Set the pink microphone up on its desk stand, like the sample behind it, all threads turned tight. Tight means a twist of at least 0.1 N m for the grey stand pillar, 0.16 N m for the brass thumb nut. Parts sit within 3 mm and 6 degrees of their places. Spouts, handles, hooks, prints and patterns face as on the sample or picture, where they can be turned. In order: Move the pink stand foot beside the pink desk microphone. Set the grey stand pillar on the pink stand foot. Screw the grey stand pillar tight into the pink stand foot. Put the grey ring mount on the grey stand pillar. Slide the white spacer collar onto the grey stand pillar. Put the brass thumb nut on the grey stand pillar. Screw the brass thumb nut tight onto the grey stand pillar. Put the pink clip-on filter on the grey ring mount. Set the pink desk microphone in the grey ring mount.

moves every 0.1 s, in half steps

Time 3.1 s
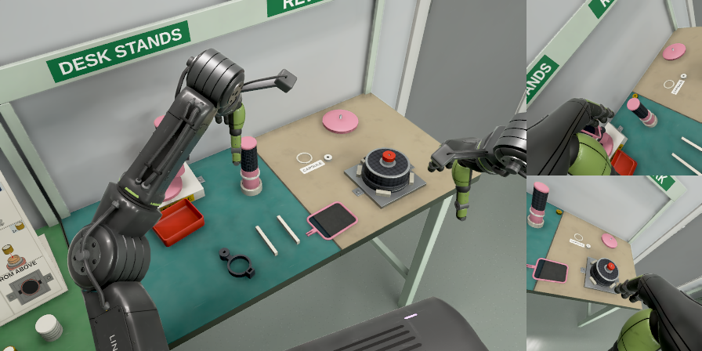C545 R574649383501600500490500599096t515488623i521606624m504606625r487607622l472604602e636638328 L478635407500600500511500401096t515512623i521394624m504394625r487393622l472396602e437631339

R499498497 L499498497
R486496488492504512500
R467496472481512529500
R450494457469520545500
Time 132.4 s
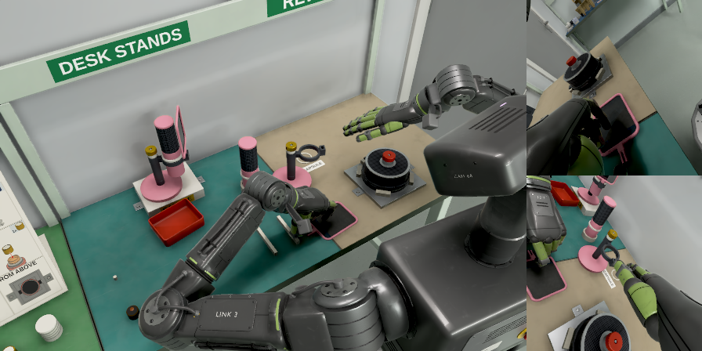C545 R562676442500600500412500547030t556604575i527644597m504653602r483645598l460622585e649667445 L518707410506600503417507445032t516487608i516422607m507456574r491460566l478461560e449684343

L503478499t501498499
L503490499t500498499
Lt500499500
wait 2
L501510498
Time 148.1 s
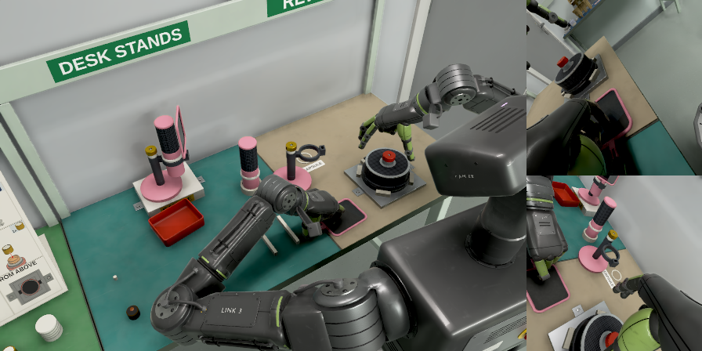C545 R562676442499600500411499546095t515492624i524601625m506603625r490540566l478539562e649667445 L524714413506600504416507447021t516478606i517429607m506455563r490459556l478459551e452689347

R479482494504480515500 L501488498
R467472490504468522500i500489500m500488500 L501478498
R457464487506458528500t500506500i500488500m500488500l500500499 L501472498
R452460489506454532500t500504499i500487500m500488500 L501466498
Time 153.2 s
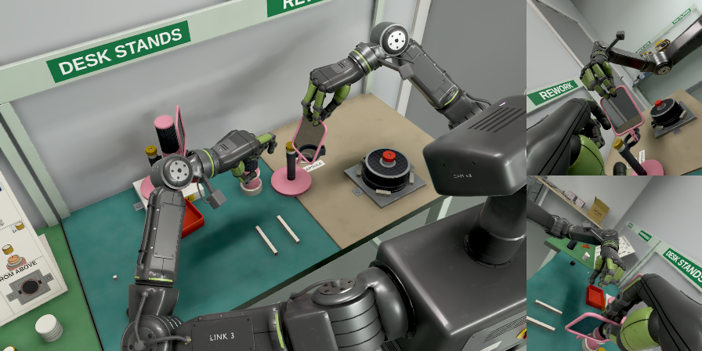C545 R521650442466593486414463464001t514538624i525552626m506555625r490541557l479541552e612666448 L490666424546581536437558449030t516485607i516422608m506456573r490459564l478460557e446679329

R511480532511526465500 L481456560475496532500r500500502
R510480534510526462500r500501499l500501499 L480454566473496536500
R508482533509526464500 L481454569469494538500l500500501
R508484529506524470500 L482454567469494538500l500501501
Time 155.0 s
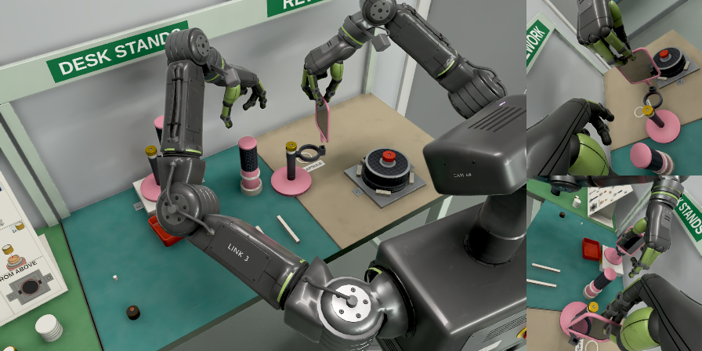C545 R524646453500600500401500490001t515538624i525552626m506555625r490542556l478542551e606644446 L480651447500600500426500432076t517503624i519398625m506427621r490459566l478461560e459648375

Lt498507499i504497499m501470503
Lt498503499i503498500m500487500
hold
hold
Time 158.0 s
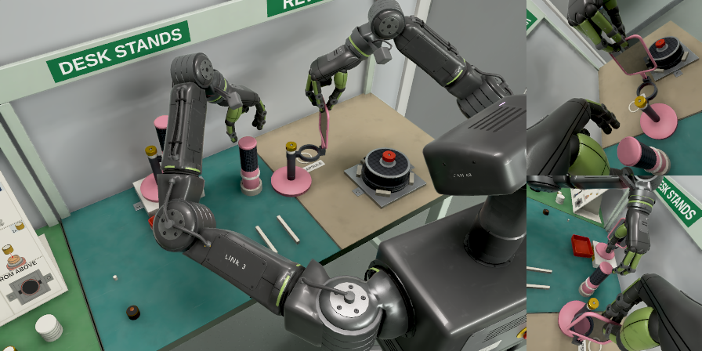C545 R526651453495600498400495502001t515538624i524552626m506555625r490543556l478542550e613649448 L480664448500600500426500432055t515488624i523419626m506418625r490459566l478461560e457656372

hold
hold
R505494498
R506488496
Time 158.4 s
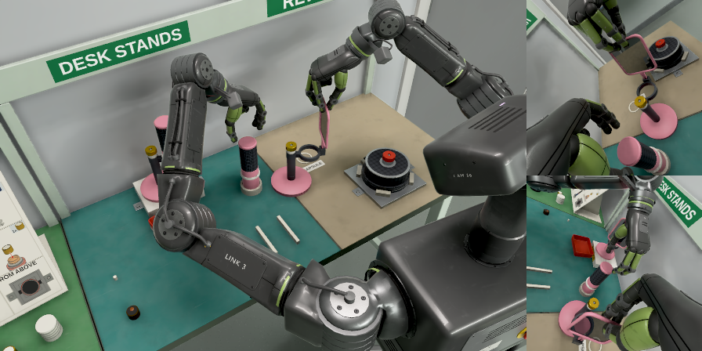C545 R526650453495600498400495502001t515538624i524552626m506555625r490543556l478542550e613649448 L480664448500600500426500432055t515488624i523419626m506418625r490459566l478461560e457656372

R506488496
R504492497
hold
Rt502515495i497490496
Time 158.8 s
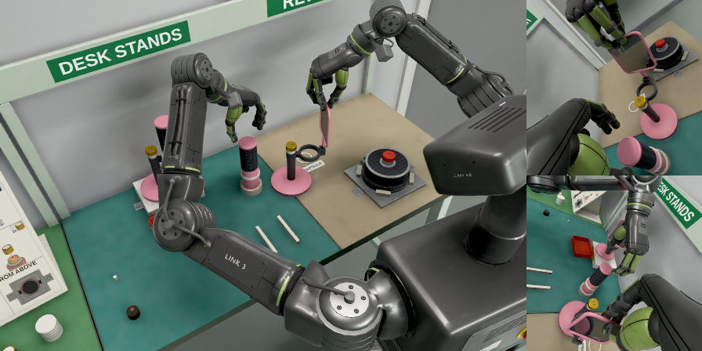C545 R526649453495600498400495502001t515538624i524552626m506555625r490543556l478542550e613648448 L480664448500600500426500432055t515488624i523419626m506418625r490459566l478461560e457656372

hold
R501502498
R501506498
R500508500
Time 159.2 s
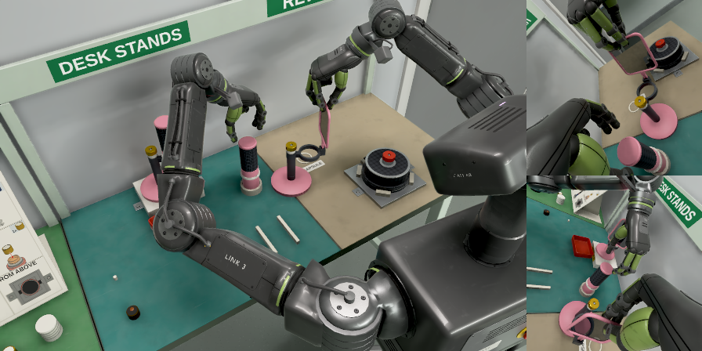C545 R526650453495600498400495502001t514538624i524552626m506555625r490543556l478542550e613648448 L480664448500600500426500432055t515488624i523419626m506418625r490459566l478461560e457656372

R501506503
R502504501
hold
R503502499
hold
R503500499
R504494497
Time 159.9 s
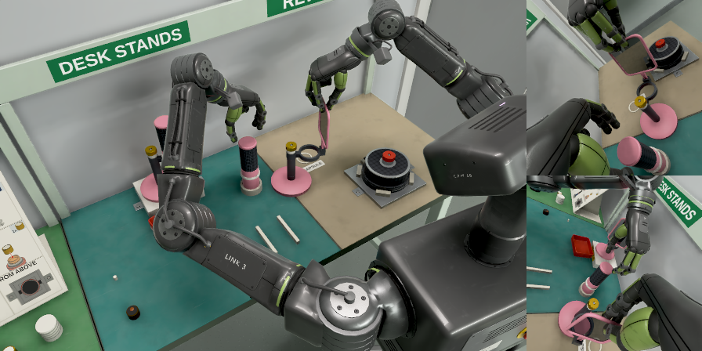C545 R526651453495600498400495502001t514538624i524551626m506555625r490543556l478542550e613649448 L480664448500600500426500432055t515488624i523419626m506418625r490459566l478461560e457656372

R507488495
R507488495
R504492497
hold
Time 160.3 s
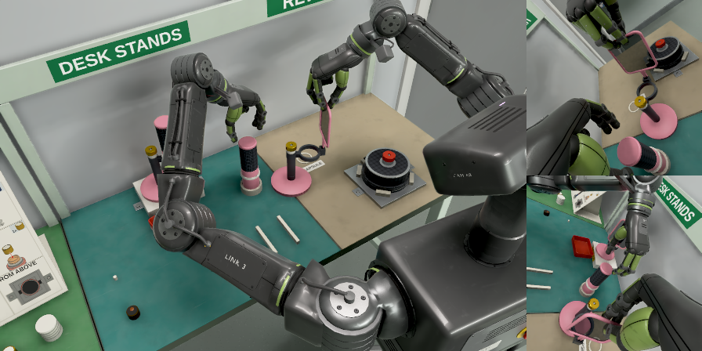C545 R526649452495600498400495502001t514538624i524552626m506555625r490543556l478542550e613648448 L480664448500600500426500432055t515488624i523419626m506418625r490459566l478461560e457656372

hold
R502502501
R501506503
R501508503
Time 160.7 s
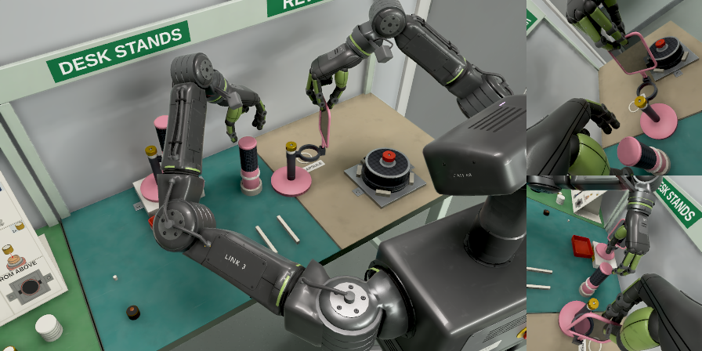C545 R526650453495600498400495502001t514538624i524552626m506555625r490543556l478542550e613648448 L480664448500600500426500432055t515488624i523419626m506418625r490459566l478461560e457656372

R502506501
hold
R503500499
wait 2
R501504498t504518493i497490496
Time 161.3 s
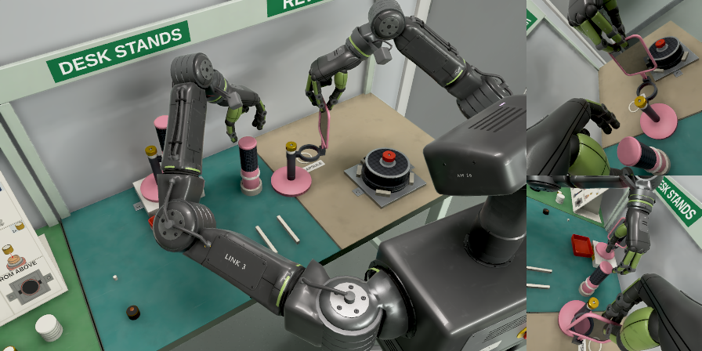C545 R526651453495600498400495502001t514538624i524551626m506555625r490543556l478542550e613649448 L480664448500600500426500432055t515488624i523419626m506418625r490459566l478461560e457656372

R501508498t504519493
R503512499
R504514500t504518493m500493497
R503518499
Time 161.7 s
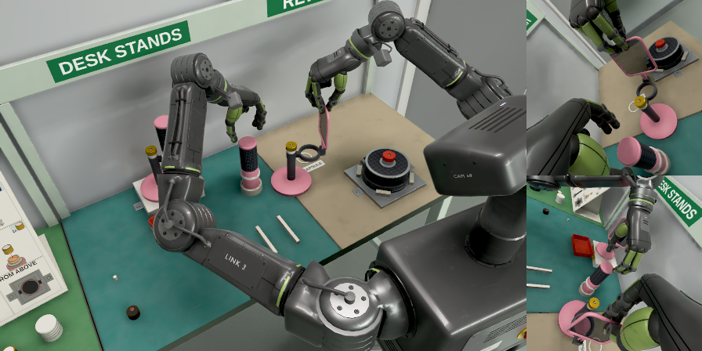C545 R526652453495600499400495502000t514538624i523552626m506555625r490543556l478542550e613650448 L480664448500600500426500432055t515488624i523419626m506418625r490459566l478461560e457656372

R502520501
R502520501
R504518500
R505516498
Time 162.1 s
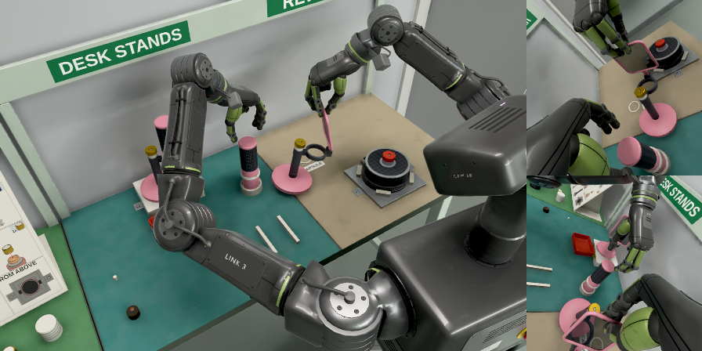C545 R526654453495600499400495502000t515539624i523553626m507555625r490543556l478542550e613651448 L480664448500600500426500432055t515488624i523419626m506418625r490459566l478461560e457656372

R503498499500500500500
hold
hold
hold
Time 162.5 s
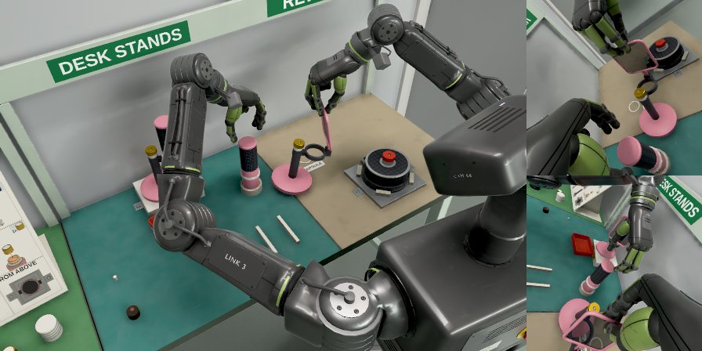C545 R526654453495600499400495502000t515539624i523553626m507556625r490543556l478542550e613651448 L480664448500600500426500432055t515488624i523419626m506418625r490459566l478461560e457656372

hold
hold
R503500499499500497500 L515498501500494500500t500497500i500502500m500502500
R503496499 L529498505500488500500t500495500i500505500m500505500
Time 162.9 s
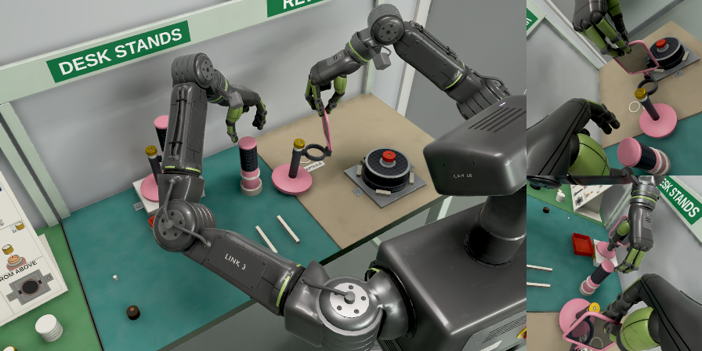C545 R526653453495600498400495502000t515539624i523553626m507556625r490543556l478542550e613651448 L481664448500600500427500431054t515488624i523419626m506418625r490459566l478461560e457656372

R503494499 L547498508t500495500
R504492500 L563498509500496500500t500495500i500505500m500505500
R504494500 L571506511t500496500i500504500m500504500
R503494499 L572514512t500496500r500500499
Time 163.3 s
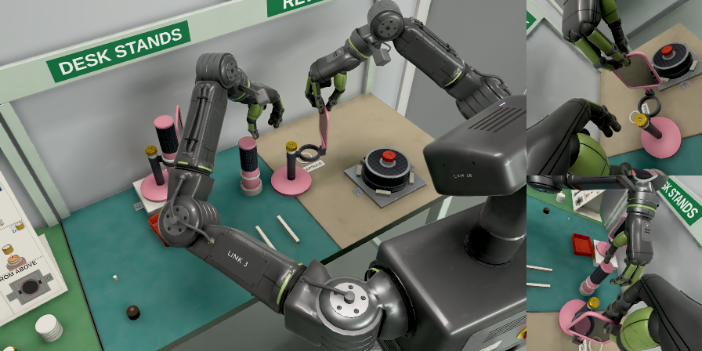C545 R526652453496600498400496502000t515539624i523553626m507555625r490543556l478542550e612649448 L493664450500600500431500428042t515482624i523425626m506424625r490459566l478461560e459657375

R503494499 L564524510t500498500r500501500
R501492498 L554528509t500494499i500504499m500503499r500500499l500500499
R502490496 L540530505t499500500i501500500m501500500r500501500l501500500
R502488496 L526530502t500501500i500499500r500499500
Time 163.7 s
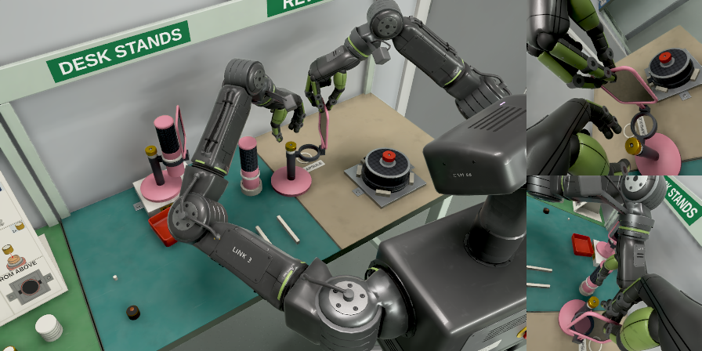C545 R526651453496600498400496502000t515539624i523553626m507555625r490543556l478542550e612649448 L505671452500600500431499428035t515477624i524428625m506427625r490460566l478461559e461660379

L513518500r500500501
hold
hold
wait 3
L499496497
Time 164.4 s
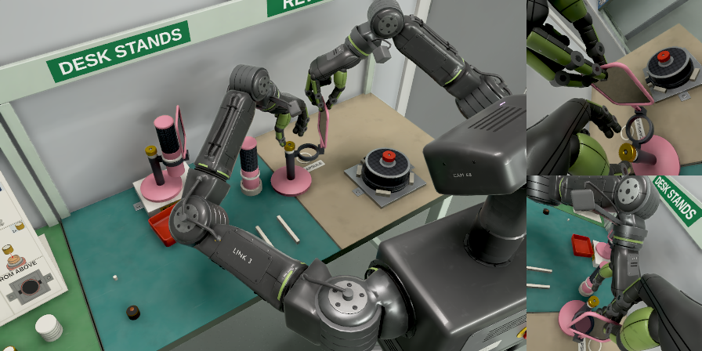C545 R526650453496600498400496502000t515538624i523553626m507555625r490543556l478542550e612649448 L506673453500600500431500428039t515480624i523426625m507426625r490460567l479461560e461662379

hold
hold
hold
R504498497 L503510499
R504502497 L505520498
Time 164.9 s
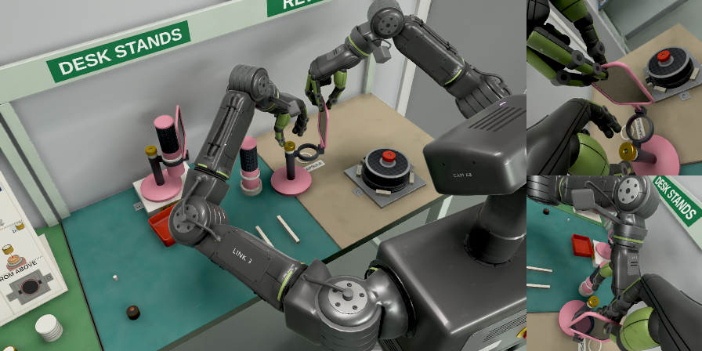C545 R526651453496600498400496502000t515538624i523553626m507555625r490543556l478542550e612649448 L506674452500600500431500428039t515480624i523426625m507426625r490460567l479461560e461662378

R503504499 L505524498
R501502498 L504522497e495506493
R501500498 L504520497e495504493
R501500498t503517494m499492496 L504512497e499508497
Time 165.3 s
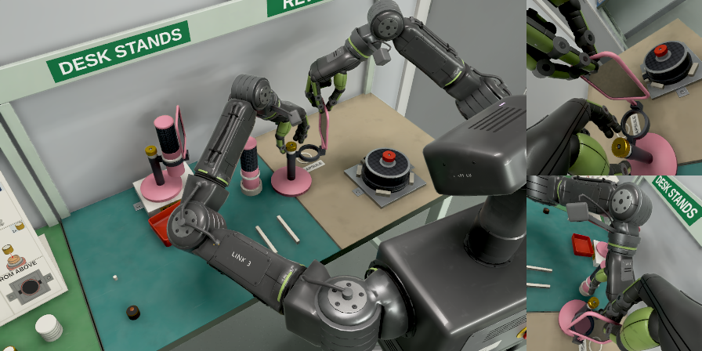C545 R526652453496600498400496502000t515539624i523553626m507555625r490543556l478542550e612649448 L507679452500600500431500428039t515480624i523426625m507426625r490460567l479461560e460664377

hold
R503500499
hold
hold
L501498498500502500500t500495500i500505500m499505500
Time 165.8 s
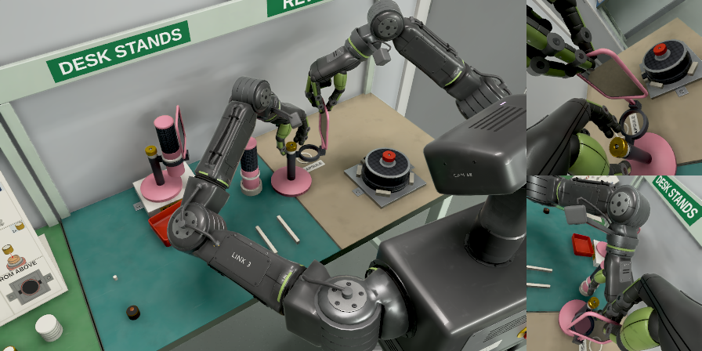C545 R526652453496600498400496502000t515538624i523552626m507555625r490543556l478542550e612649448 L507680452500600500431500428039t515480624i523426625m507426625r490460567l479461560e460665377

hold
Lt500495500i500505500m500505500
Lt500496500i500505500m500505500
Lt500496500i500505500m500505500
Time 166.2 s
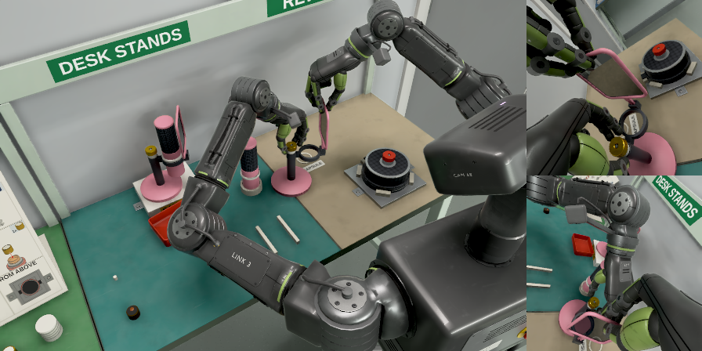C545 R526652453496600498400496502000t515538624i523552626m507555625r490543556l478542550e612649448 L507680452500600500430500429028t515475624i523432625m506432625r490460567l479461560e460665377

Lt500496500i500505500m500505500
Lt500496500i500505500m500505500
Lt499500500i500505500m500505500
Lt500501500i500501500m500505500
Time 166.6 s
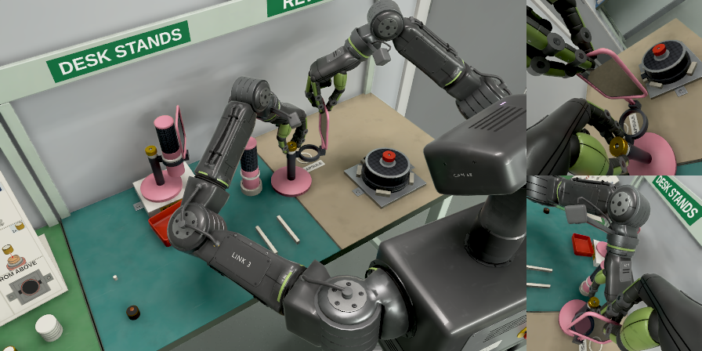C545 R526652453496600498400496502000t515538624i523552626m507555625r490543556l478542550e612649448 L507680452500600500430500429020t515473625i524437626m506438626r490460567l479461560e460665377

Lt500495499i500502499m500502499r500500499
Lt501486496i499505498m500504497r500500497l500500498
Lt502481495i499508498m500506497
Rm499492496 L501500498t501486496i499506498m500505497r500500497l500500497
R503504499t504518493 L503502499i499507498m500506498r500500497
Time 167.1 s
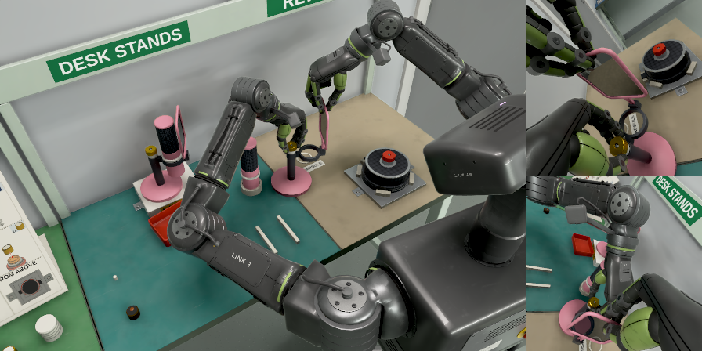C545 R526652453496600498400496502000t515538624i523552626m506555625r490543556l478542550e612649448 L507680452500600500430500429017t515470624i524437626m507438625r490460564l479461558e460665377

R503506499 L503504499r500500497l501500498
R503510499 Lt502486496r500500497l501499498
R503516499 Lt503484496i499508498m499507498r500500497l501499498
R502518501 L501502498500500500500t503483495i499509497m499508497l500500498
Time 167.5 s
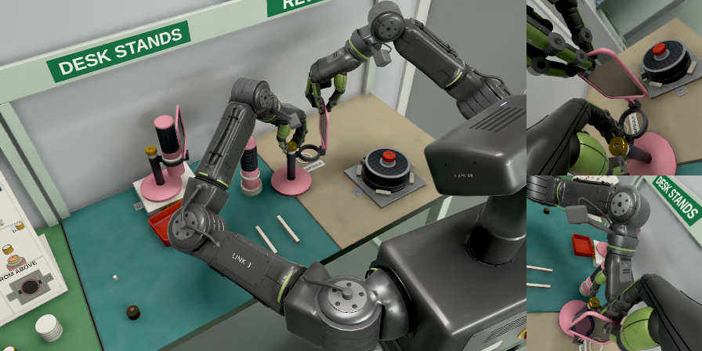C545 R526652453495600498400495502000t515538624i523552626m506555625r490543556l478542550e613650448 L507680452500600500430500429017t515470624i524438625m507438625r490460560l479460555e460665377

R502522501 Lt503482494i498510497r500499497l500500498
R502524501 Ll500500498
R502498501500500500500 L500498500500500500500l500499498
Rt502518493
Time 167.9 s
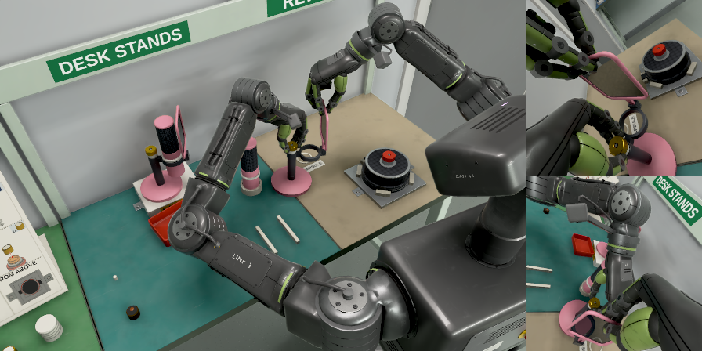C545 R526652453495600498400495502000t515538624i523553626m506555625r490543556l478542550e613650448 L507680452500600500430500429017t515470624i523437625m506438625r490459558l479460552e460666377

Lr499499499l500499499
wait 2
Lt502482495r500499499
hold
R506502501499498497500 L503502499
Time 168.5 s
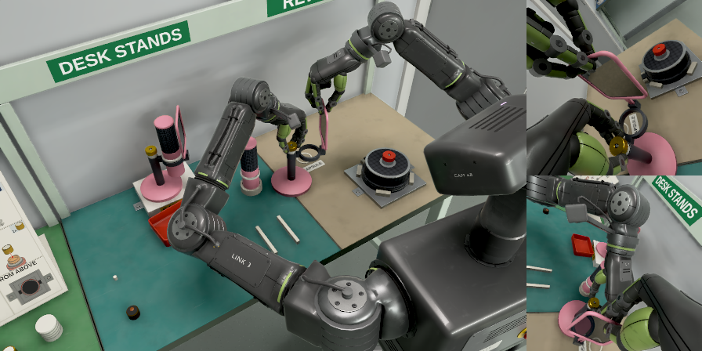C545 R526652453495600498400495502000t514538624i523552626m506555625r490543556l478542550e613650448 L507680452500600500430500429017t515470624i523438625m506439625r490458556l478459551e460666377

R508506502499496497500 L503506499
R506506501500496500500 L501506498
hold
hold
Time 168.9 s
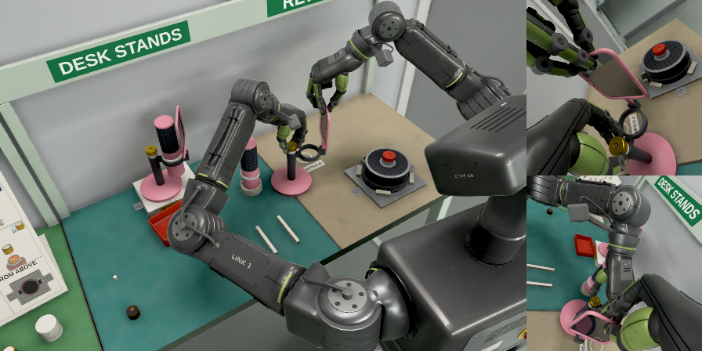C545 R526653453495600498400495500000t514538624i523552626m506555625r490543556l478542550e613651448 L507680452500600501430501429017t515470624i523438625m506439625r490458556l478459551e460666376

hold
R502508501t504524490i497486494m499489495
R502512501t504527488i496484493m499488494
R504516502
R504518502
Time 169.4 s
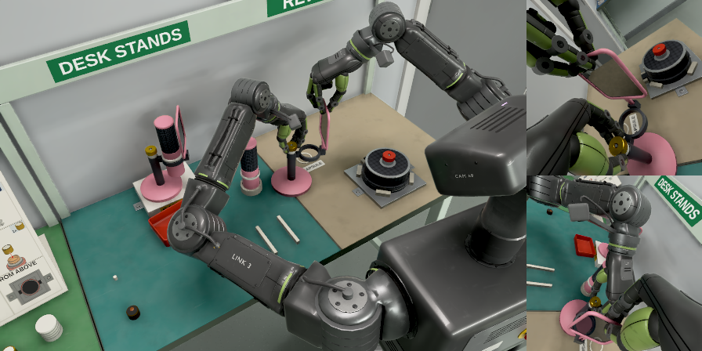C545 R527653453495600498400494499000t513539624i518552626m505554624r490543556l478542550e613651448 L507680452500600501430501429017t515470624i523438625m506439625r490458556l478459551e460666376

Rt507527488i502483493m500488494
R502520501
hold
R502520501t506528487i503484493
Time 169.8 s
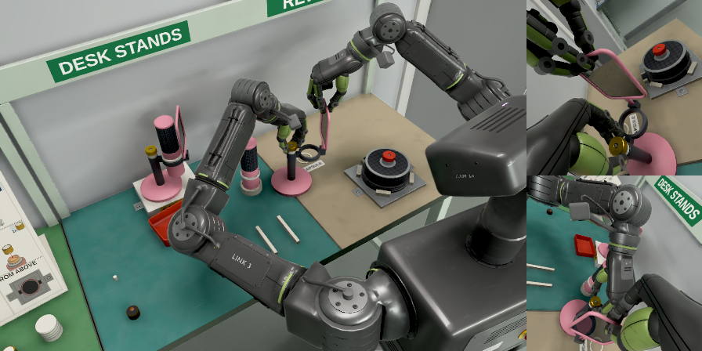C545 R527653453494600498400494499000t512538624i517552626m506553624r490543556l478542550e613652448 L507680452500600501430501429017t515470624i523438625m506439625r490458556l478459551e460666377

hold
R501522503
hold
hold
L500510500
L500512500
L500512500
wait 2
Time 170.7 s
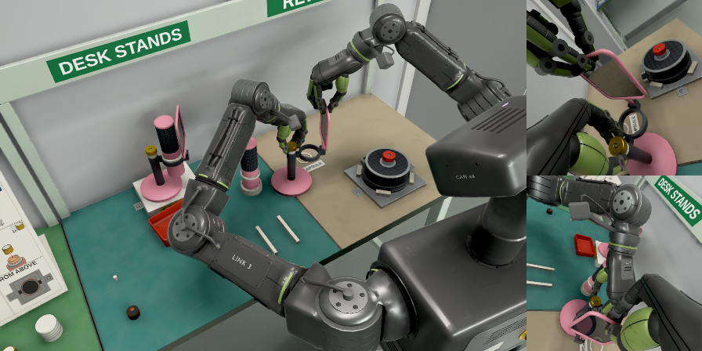C545 R527653453494600498400494500000t512538624i517552625m506554624r490543556l478542550e613652448 L507680452500600501430501429016t515470624i523438625m506439625r490458556l478459551e460666376

R501522503t508538479i501478489m499484490
R501528503t509540476i500477488m499482489
R503532504t509540476i499476488
R503534504
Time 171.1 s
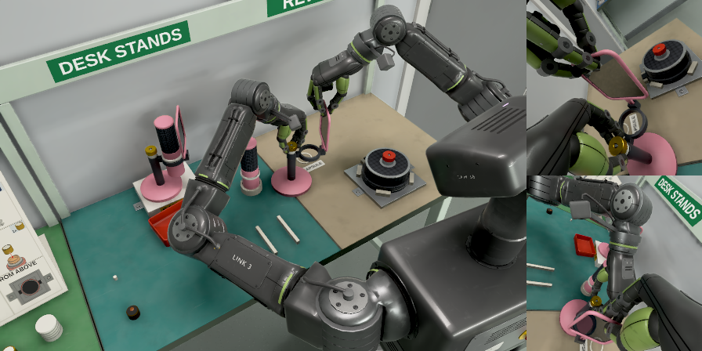C545 R527654453494600499400494499000t514539623i524552626m506554624r490543556l478542550e614652448 L507680452500600501430501429016t515470624i523438625m506439625r490458556l478459551e460666376

R501534503t507540476i494477488
R500534504
R502534505
R502534505
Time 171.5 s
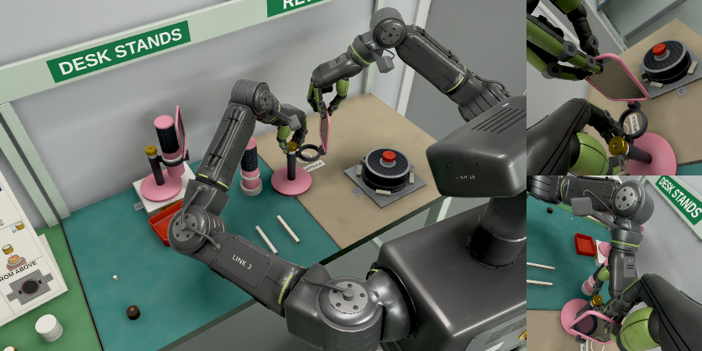C545 R527655453494600499400494499000t514539623i523552626m506554624r490543556l478542550e614653448 L507680452500600501430501429016t515470624i523438625m506439625r490458556l478459551e460666376

R501534503
R501534503
R500534504
R500536504
Lt504482495r500499499
hold
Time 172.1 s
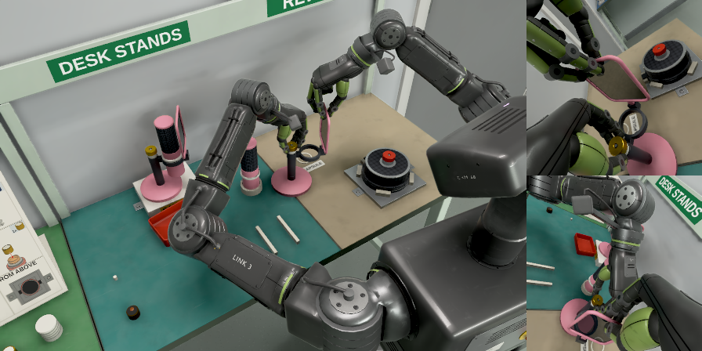C545 R527656453493600499400493500000t514539623i523552626m506554624r490543556l478542550e614654448 L507680452500600501430501429017t515470624i523438625m506439625r490457556l478459551e460666377

hold
R500526504
R500518504
R501512503
R501508503t505532484i496482491m499486492
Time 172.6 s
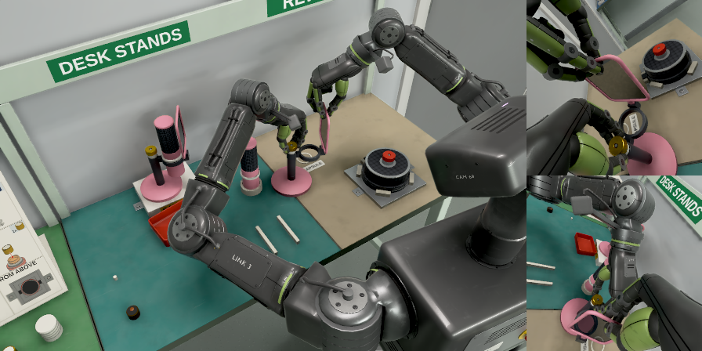C545 R527656453494600498400494499000t514539623i523552626m506554624r490543556l478542550e614653448 L507680452500600501430501429017t515470624i523438625m506439625r490457556l478459551e460666376

R501508503t501511496i499494498m500495498
R502508501t500499500i501501500m499501500
Rt500497500i501503500m497503500
R502506501t500496500i500505500m499505500 L501512498497502501500
